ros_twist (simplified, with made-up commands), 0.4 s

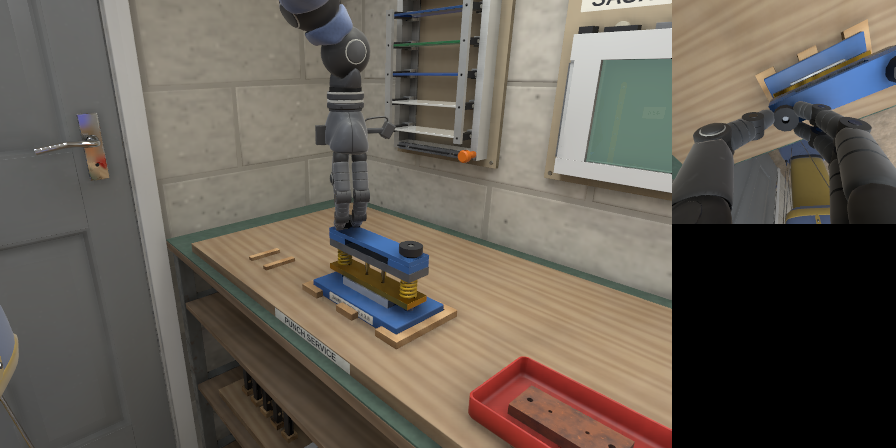R 697 148 925, -1 1 -100, -14 -99 -1, 24, tips 0 -24 176, 15 21 178, -15 25 178. Camera 450 -556 1170, 29 90 -34, 95 -32 -2

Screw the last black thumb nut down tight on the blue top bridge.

twist: {linear: {x: 0.002, y: -0.001, z: 0.000}, angular: {x: -0.03, y: 0.00, z: -1.94}}
gripper: {position: 0.010}
thumb: {thumb_x: 0.000, thumb_y: 0.000, thumb_z: 0.000}
index: {index_x: 0.000, index_y: 0.000, index_z: 0.000}
middle: {middle_x: 0.000, middle_y: 0.000, middle_z: 0.000}
